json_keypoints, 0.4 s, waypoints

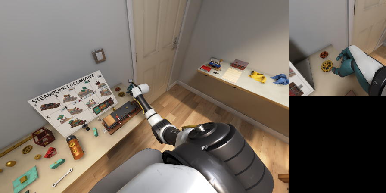R 650 -274 68, 45 55 -71, 77 -64 0, 17, tips 15 25 125, 16 69 126, 6 44 74, -10 40 66, -21 40 59. Base. Head -34 48. Camera 58 -49 677, 55 -38 -75, -57 -82 0
{"arm": {"points": [595.7, -339.8, 152.4, 635.7, -262.6, 67.6, 663.8, -286.0, 67.5], "thumb": [15.3, 24.7, 124.9], "index": [15.6, 68.8, 125.6], "middle": [5.9, 43.9, 73.9], "ring": [-10.4, 40.3, 66.0], "little": [-21.2, 39.6, 59.2]}, "base": [0.0, 0.0, 0.000], "head": [-0.601, 0.837]}

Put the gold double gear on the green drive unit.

{"arm": {"points": [636.9, -329.9, 148.9, 664.5, -247.4, 64.2, 695.9, -266.0, 64.2], "thumb": [15.2, 24.7, 124.9], "index": [15.4, 69.1, 125.7], "middle": [5.8, 43.6, 74.6], "ring": [-10.6, 40.3, 66.2], "little": [-20.8, 39.6, 59.1]}, "base": [0.0, -0.2, 0.000]}
